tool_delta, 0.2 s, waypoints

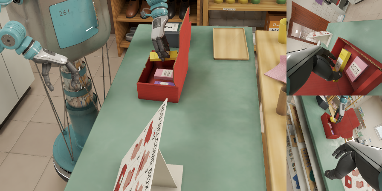R -320 659 919, 7 97 -25, 96 0 29, 56, tips 15 11 124, 21 82 125, 4 82 125. L 37 713 1170, 35 93 -15, 29 5 96, 41, tips 15 -22 125, 21 -87 127, 4 -67 128. Base. Camera 1690, -5 62 78, 100 7 0

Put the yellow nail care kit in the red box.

R500500500500500500501t500500500i500500500m500500500 L507500513500500500485t499490498i500499500m501514495 B500500500
